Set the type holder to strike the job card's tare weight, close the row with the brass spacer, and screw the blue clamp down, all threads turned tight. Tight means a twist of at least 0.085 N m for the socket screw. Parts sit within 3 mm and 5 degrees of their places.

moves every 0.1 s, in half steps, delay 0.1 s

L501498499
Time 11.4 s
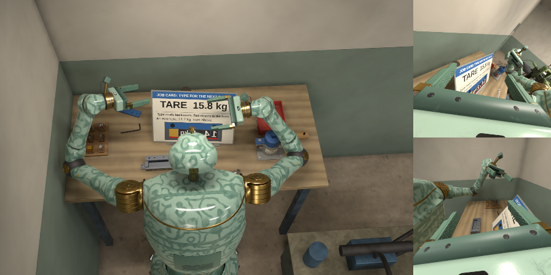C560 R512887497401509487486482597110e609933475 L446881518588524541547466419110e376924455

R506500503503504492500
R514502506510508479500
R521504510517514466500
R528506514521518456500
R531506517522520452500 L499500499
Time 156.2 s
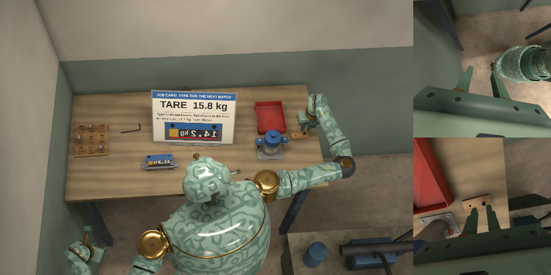C560 R624947516498600500600502508020e644897446 L406952379517590540594496467040e433915296

R500508500
R500502500
hold
hold
hold
R500510500e500510503
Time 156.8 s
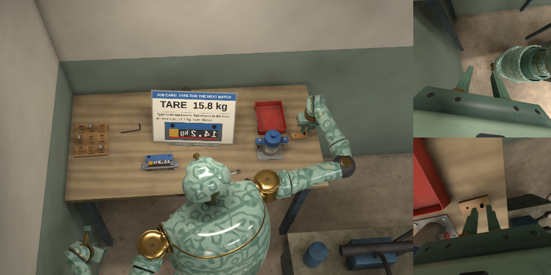C560 R624949516500600500600500509020e644897447 L406952379517590540594496467040e432915296

R499522501
R499524501
R500520500
R501516499
R501512499
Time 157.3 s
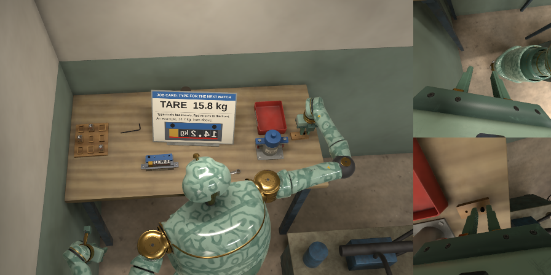C560 R624954516500600500600500509020e644899447 L406952379517590540594496467040e432915296

hold
hold
R500500500500500500480
hold
R500500500
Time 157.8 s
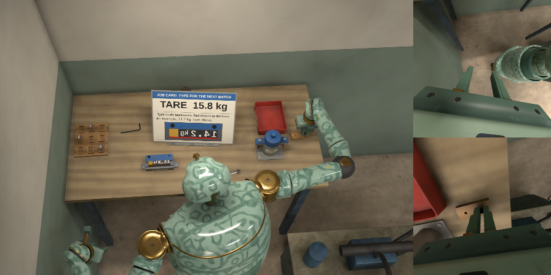C560 R624955516500600500600500509008e644899447 L406952379517590540594496467040e432915296

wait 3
R500466500
R497432500501498501500
R484410499503484508500
R469406497503468514500e499494504
R453416496509454520500
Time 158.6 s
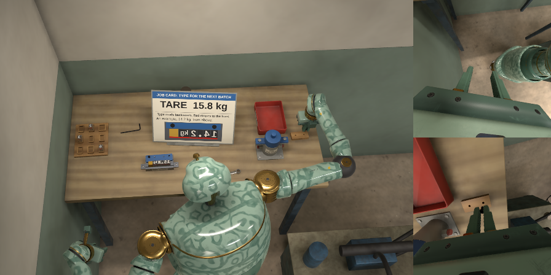C560 R623943516498600501599502513008e644897447 L406952379517590540594496467040e432915296

R442426496513444524500
R435432495517438525500
R434432496520436525500
R435434495523438525500
R435436495524440524500
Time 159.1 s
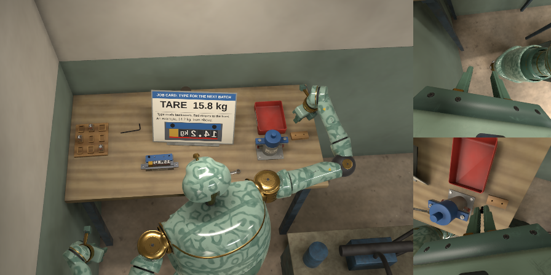C560 R608923515476597507578515561008e643896448 L406952379517590540594496467040e432915296

R435444495528440523500e497512511
R434454493533442521500e497516511
R432466495535442518500
R431476493537444517500
R429482492540446514500
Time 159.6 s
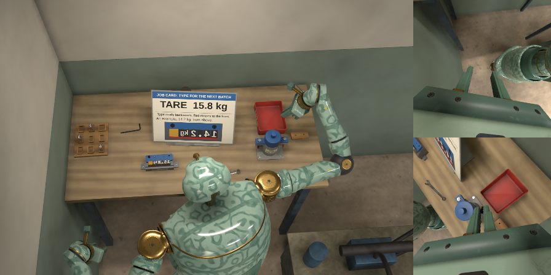C560 R590909514453587513531503595008e643899450 L406952379517590540594496467040e432915296

R431484490542446514500
R429486489542446511500
R425486488545448508500
R421488489548450505500
R418490486548450503500
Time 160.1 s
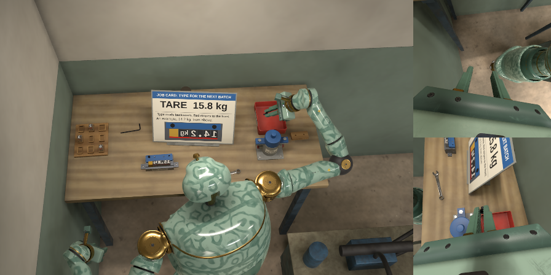C560 R571905511437576516484466593008e642900451 L406952379517590539594496467040e432915296

R416492485547450498500
R414494482548452494500
R409498481548452491500
R407500478548450488500
R404504478545450483500
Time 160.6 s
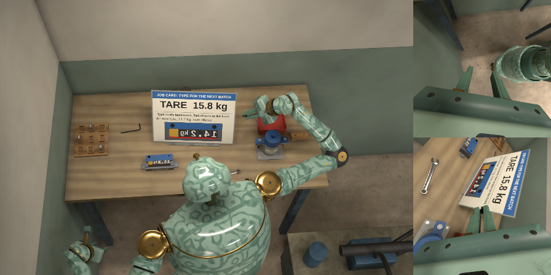C560 R546904506431570518444433548008e637898464 L406952379517590539594496467040e432915296

R401508475542450477500
R397510474539450474500e423472595 Le501500501
R397514471537450472500
R398516469532452467500
R399522468527452465500
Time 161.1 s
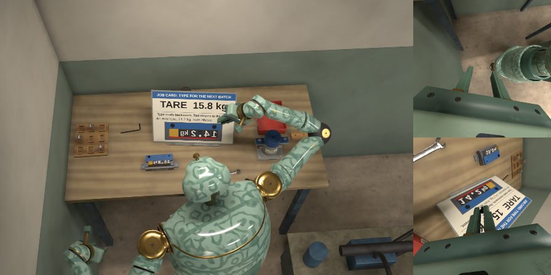C560 R519907499441579515419442490008e614890488 L406952380517590539594496467040e433915296

R404532469521454465500
R409544469517454463500
R414554471513456465500
R416562471508460466500
R421566472506460466500
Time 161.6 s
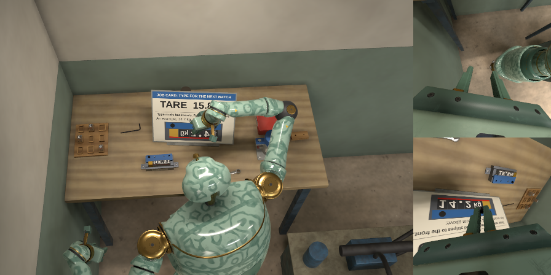C560 R496916492463592509418472451008e586882500 L406952379517590539594496467040e433915296

R424566472503460466500
R422568471498460465500
R426568472496464467500
R443564478496472476500
R463556486499480484500
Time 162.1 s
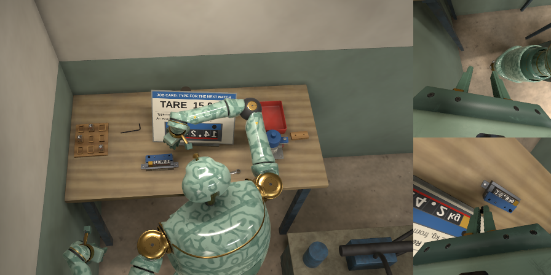C560 R475934484493600502436497423008e550880499 L406952379517590539594496467040e432915296

R482538493499490493500
R494518497
R500506500
hold
hold
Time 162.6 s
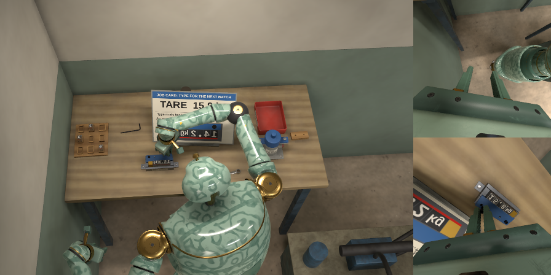C560 R470943482500600500443500418008e541884497 L406952379517590539594496467040e433915296

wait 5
R503498500
hold
hold
hold
R500508500
R503516500499500499500
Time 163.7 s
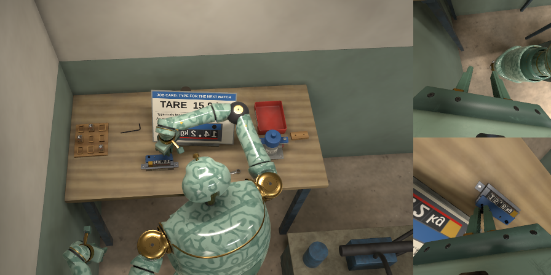C560 R470943482500600500443500418008e541884497 L406952379517590540594496467040e433915296

R503518500
R500514500
R500510500
R501508499
hold
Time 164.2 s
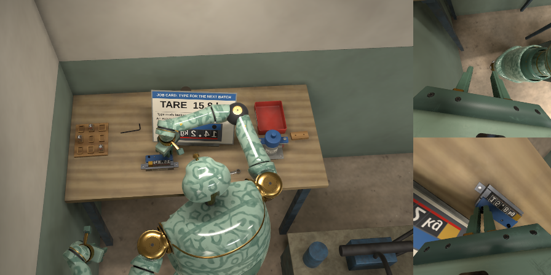C560 R470947482501600499443500418008e541886498 L406952379517590540594496467040e433915296

hold
R500498500
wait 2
R500504500
R499510499
R499510499
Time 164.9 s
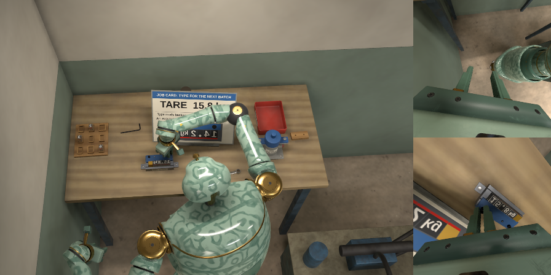C560 R470948483501600500443500418008e541886498 L406952379517590540594496467040e433915296

R500506500
hold
R501504501
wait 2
R501504501500514500500
R500504500500536500500
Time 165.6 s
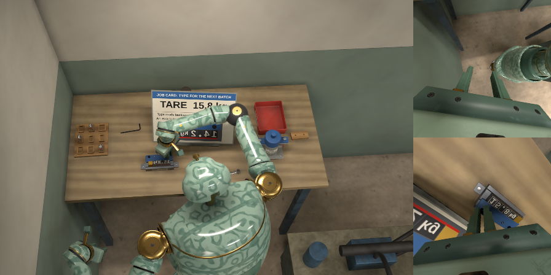C560 R470949482500600499443500418008e540887498 L406952379517590540594496467040e433915296

R501504499501568499500
R501504499501596499500
R501504499500608500500
R501504499500612500500
R501504499500612500500
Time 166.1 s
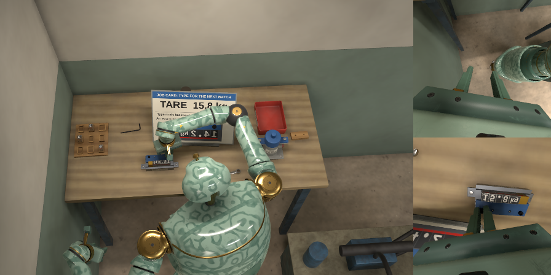C560 R470949482500600500405500470008e540889498 L406952379517590540594496467040e432915296

R501504499500612500500e500528503
R501504499500614500500
R500504497500612500500
R500504497500612500500
R500504497500612500500
